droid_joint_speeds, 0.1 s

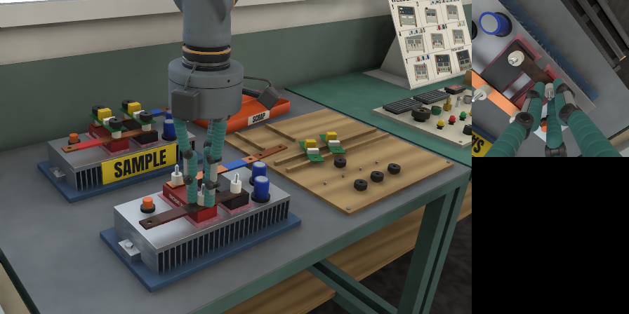R joints 21 34 43 94 -13 50 -68, 443 -383 102, 0 1 -100, 0 100 1, 16. Torso joints 803. Camera 829 139 494, -58 -68 -45, -78 63 6

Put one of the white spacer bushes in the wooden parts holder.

[0.02, -0.02, -0.07, 0.00, -0.03, 0.09, -0.02, 0.90, 0.000]
